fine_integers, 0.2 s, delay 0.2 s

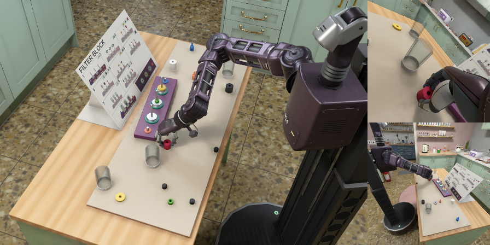R 464 -182 34, 0 0 -100, 99 -13 0, 23, tips 13 19 105, 20 54 106, 5 55 106, -9 34 56, -18 33 50. Base. Camera 562 749 1168, -11 -67 -74, -99 13 4
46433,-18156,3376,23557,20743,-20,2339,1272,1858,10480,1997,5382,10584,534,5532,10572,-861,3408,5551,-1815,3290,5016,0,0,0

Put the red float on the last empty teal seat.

46472,-18236,3681,23558,20741,-22,695,1375,3082,10203,1902,4967,10423,535,5200,10407,-861,3408,5252,-1715,3291,4775,7,-6,2
